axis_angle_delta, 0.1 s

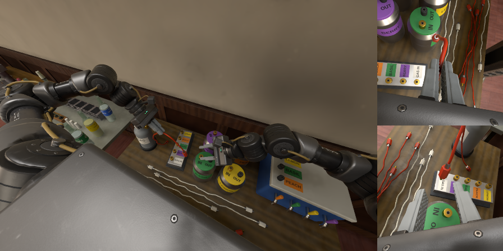R 377 103 1107, -11 73 -67, 79 48 39, 37. L 360 308 1157, 4 -65 -76, -100 -9 2, 6. Base. Camera 118 36 1611, 56 30 -77, 47 -88 0

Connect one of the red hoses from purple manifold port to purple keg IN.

right position: -0.1 0.6 -1.5; rotation: -0.42 0.48 -0.77 10.4
left position: 0.0 0.0 0.0; rotation: -0.95 -0.02 0.32 0.1; gripper: 0.6
base: 0.0 0.0 0.0
